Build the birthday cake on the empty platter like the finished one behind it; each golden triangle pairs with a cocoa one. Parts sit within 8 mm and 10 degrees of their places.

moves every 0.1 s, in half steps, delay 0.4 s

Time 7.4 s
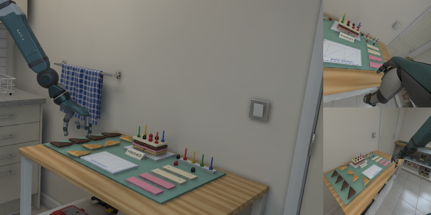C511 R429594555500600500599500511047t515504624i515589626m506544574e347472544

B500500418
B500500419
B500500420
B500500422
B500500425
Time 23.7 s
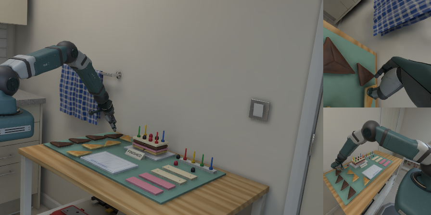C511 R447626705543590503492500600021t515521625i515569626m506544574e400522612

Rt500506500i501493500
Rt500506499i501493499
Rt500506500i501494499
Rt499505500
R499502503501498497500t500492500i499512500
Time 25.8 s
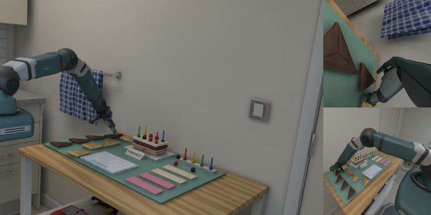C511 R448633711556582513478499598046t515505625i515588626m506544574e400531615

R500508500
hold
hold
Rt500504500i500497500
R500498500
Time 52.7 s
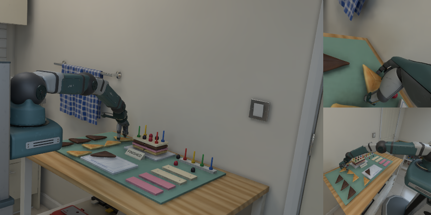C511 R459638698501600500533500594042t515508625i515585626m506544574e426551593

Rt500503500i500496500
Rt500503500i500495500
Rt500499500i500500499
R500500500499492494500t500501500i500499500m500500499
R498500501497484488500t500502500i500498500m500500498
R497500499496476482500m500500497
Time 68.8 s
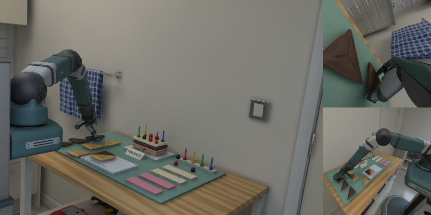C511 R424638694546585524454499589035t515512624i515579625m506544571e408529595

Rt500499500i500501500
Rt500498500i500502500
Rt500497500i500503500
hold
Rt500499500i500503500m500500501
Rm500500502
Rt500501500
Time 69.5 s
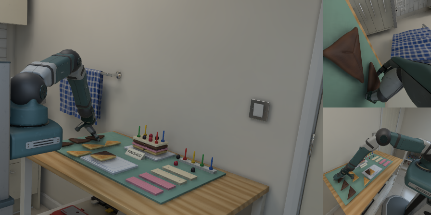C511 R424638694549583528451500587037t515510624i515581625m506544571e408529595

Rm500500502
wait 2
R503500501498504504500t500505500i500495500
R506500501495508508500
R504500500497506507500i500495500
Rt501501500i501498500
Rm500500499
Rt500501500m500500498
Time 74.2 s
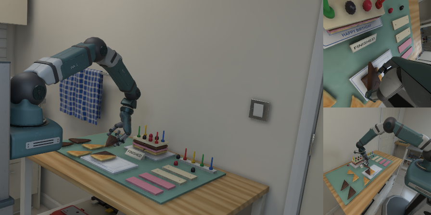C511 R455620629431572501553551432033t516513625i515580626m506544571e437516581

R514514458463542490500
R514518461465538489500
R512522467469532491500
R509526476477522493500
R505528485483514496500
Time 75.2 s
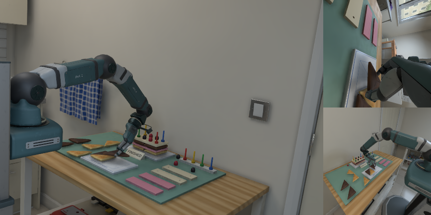C511 R463629610444583499501499400033t516513625i515580626m506544571e446531581

R500502500
R500512500499498503500
R501522497500496504500
R502524499500498504500
R502520499
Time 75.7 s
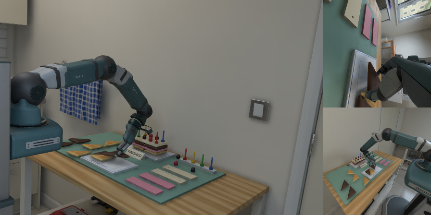C511 R463629610444583499501499400033t516513625i515580626m506544571e446531581

R500518500
R500514500t499502500i500497500
R500508500
R500504500
R500502500
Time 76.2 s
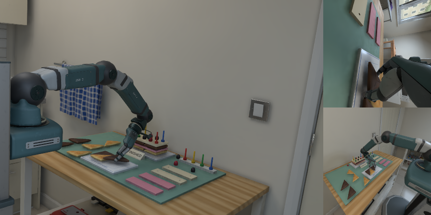C511 R463634610442581498503499400033t516513625i515580626m506544571e447537581

hold
hold
Rt500501500i500499500
Rt501500500i501500500
Rt500498500i500502500
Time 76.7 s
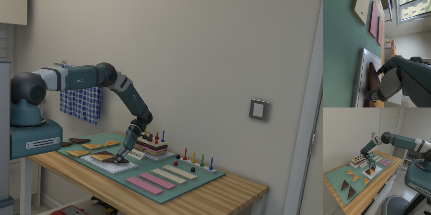C511 R463635610442582498503499400034t515512625i515580626m506544571e447538581

Rt500495500i500504500
Rt500495500i500505500
Rt500497500m500500501
Rm500500502
hold
R500496500m500500502
R500490500
R500482500
R500476500
R500476500
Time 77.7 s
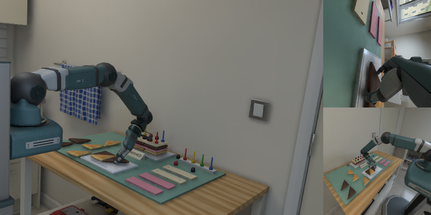C511 R463635610442582498503499400041t515508625i515584626m506544573e447538581

R500480500
R500486500
hold
hold
hold
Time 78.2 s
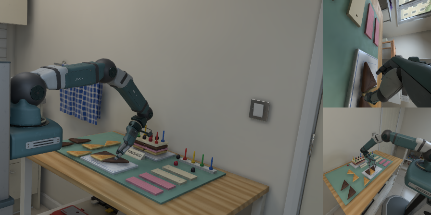C511 R463630610442582498503499400041t515508625i515584626m506544574e447534581

R495486503508494502500t501498500i500503500
R492474510517486504500
R487472517525478506500t500498500
R483478522533470508500
R481484526541460510500
R478488530544454511500
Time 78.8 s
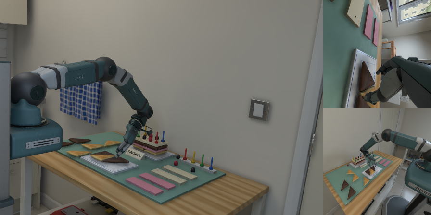C511 R463628610442581499504501400042t515508625i515585626m506544574e446531580

R477492531543452509500
R478494532541450505500
R476496534540448504500
R478498532537448503500
R478498532536446501500
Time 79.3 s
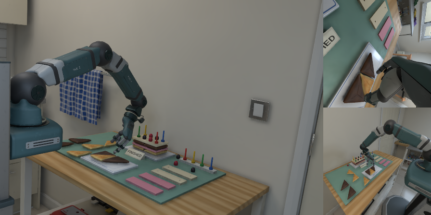C511 R458622617435575504533534412044t515506625i515587626m506544574e441517579

R478500532535444500500
R475500532534444498500
R475500532532444495500
R475502532531444493500
R476502534530442491500
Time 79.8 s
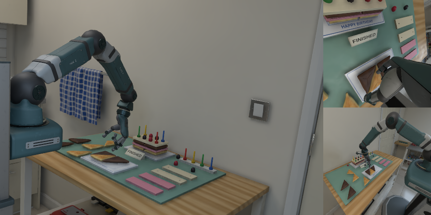C511 R450621627431572496567563461044t515506625i515587626m506544574e433506577

R475502532529442489500
R473502533528442488500
R472504531527444486500
R469506531525444483500
R469506531525444480500
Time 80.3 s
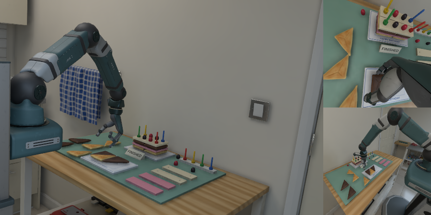C511 R444622635441579482576561520044t515506625i515587626m506544574e426501577

R469506531524442478500
R468506529523444476500
R468510529524446474500
R467512527523446472500
R469514526522448470500
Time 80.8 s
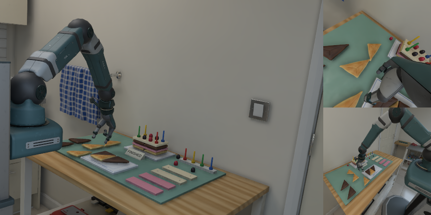C511 R438624643464590477561542567044t515506625i515587626m506544574e421499577

R470516523520452471500
R473518521518458472500
R479520515515468479500
R486522511509480485500
R491514505505490492500
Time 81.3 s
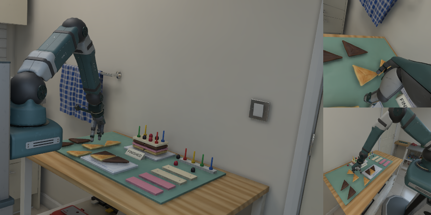C511 R431627651498599487524513596044t515506625i515587626m506544574e415499579

R497504502
hold
hold
R498514501
R497528499
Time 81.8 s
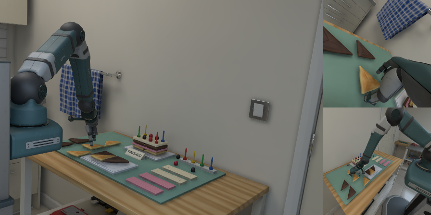C511 R427631655517599501499500600044t515506625i515587626m506544574e413503583

R499530498500500500500
R500522500
R500516500
R500510500
R500506500
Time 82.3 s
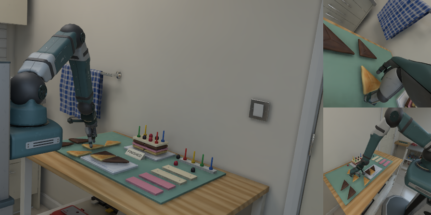C511 R426635655517599500499500600044t515506625i515587626m506544574e413506585

hold
Rt500501500i500499500
Rm500500498
hold
R500500500m500500498
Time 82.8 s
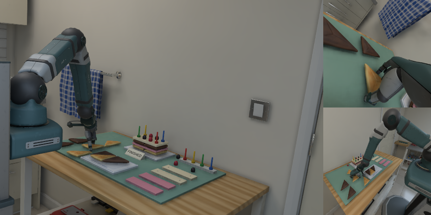C511 R426638655517599501499500600045t515506625i515587626m506544573e413508586

R500498500
Rm500500499
Rt500501500i500499500
hold
Rt500503500i500496500m500500503
Rt500503500
Rt500503500i500496500
Rt500503500i500496500
Rt500503500i500496500
Rt500503500i500495500
Rt500499500i500499500
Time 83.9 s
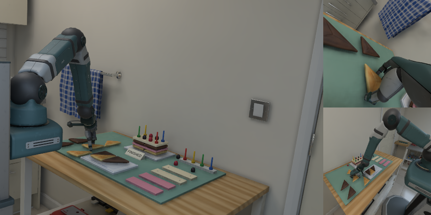C511 R426638655517599501499500600040t515509625i515583626m506544574e413508586

Rt500501500i500498500m500500499
Rt500503500m500500498
Rm500500497
hold
Ri500498500
hold
R500500500501496497500
R499500498499488491500
R497500499501480486500
R497500499503472477500
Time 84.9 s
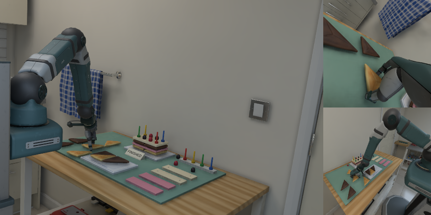C511 R426638655517599501499500600035t515511625i515579626m506544571e413508586

R496502498507466472500
R496502498507466470500
R497502495509466469500i500497500
R497504495511468468500
R498504497513474471500
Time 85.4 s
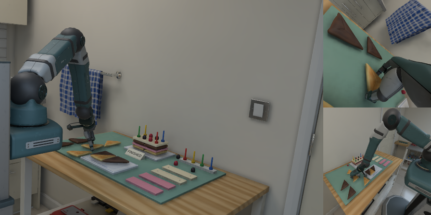C511 R426638655532594508478499598035t515511625i515579626m506544571e412508586

R499502498511480477500
R498502497507486484500
R499502498505494492500t500503499i500497499
R500500500
hold
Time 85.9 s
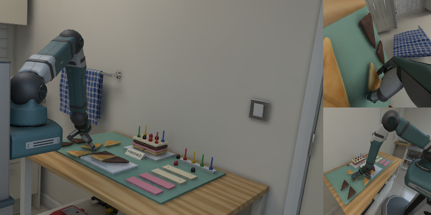C511 R426638655551582526455499589034t515512625i515578626m506544571e411510587

Rt500503500i500498500
Rt500501500i500499500
Rt500499500i500500501
Rt500497500i500502500
Rt500497500i500503500
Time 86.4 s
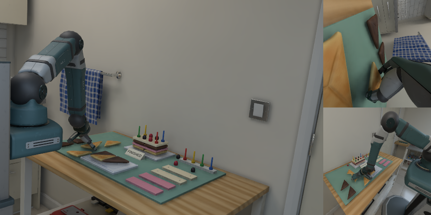C511 R426638655554579531451499587032t515513624i515576625m506544571e410511588

hold
Rt500501500
Rt500501500
Ri500502500
hold
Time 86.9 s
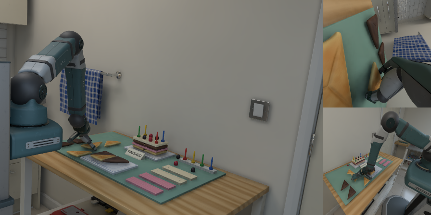C511 R426638655554579531451499587035t515511624i515579625m506544571e410511588

hold
hold
hold
hold
Rt500497500i500504500m500500501
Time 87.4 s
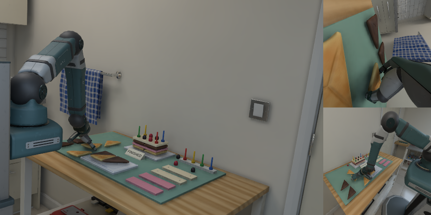C511 R426638655554579531451499587035t515512624i515581625m506544571e410511588

Rm500500502
hold
Rm500500502
R500496500
R500490500
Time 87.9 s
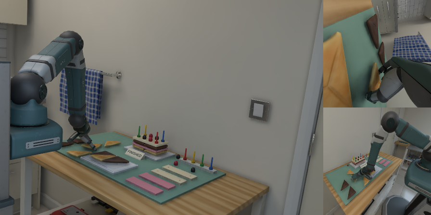C511 R426638655554579531451499587038t515511624i515583625m506544572e410511588

R502484499
R502480499
R500478500
R500480500
R500488500
hold
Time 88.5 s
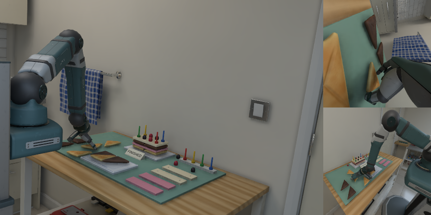C511 R426636655554579531451499587040t515509624i515585625m506544574e410508587

R500498500
hold
hold
R503498505497504507500t500497500i500503500
R505496511493510511500
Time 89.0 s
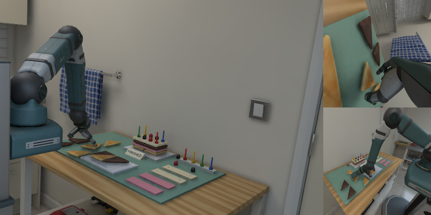C511 R426632655554579531451499587040t515509624i515585625m506544574e410506585

hold
hold
hold
R500500500
R500502500
R499512498
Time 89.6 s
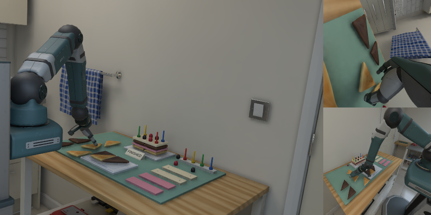C511 R427632656551582526454500589044t515506624i515587625m506544574e410505585

R501524497
R502526499
R500520500
R500514500
R499510498
hold
